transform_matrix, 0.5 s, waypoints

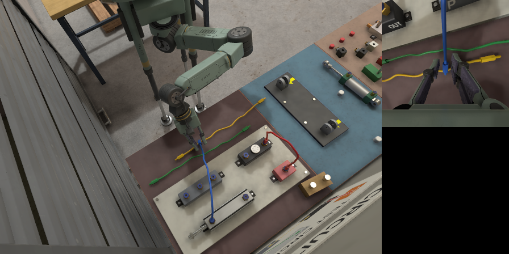R 744 -41 36, 44 19 -88, 3 -98 -19, 26. Base. Camera 1121 -121 960, -44 7 -90, 33 94 -9
matrix: 0.896 0.032 0.442 0.744 -0.057 -0.981 0.186 -0.041 0.440 -0.192 -0.877 0.036; gripper: 0.026
base: 0.000 0.000 0.000

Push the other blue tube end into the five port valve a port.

matrix: 0.896 0.032 0.442 0.744 -0.056 -0.981 0.186 -0.041 0.440 -0.192 -0.877 0.036; gripper: 0.000
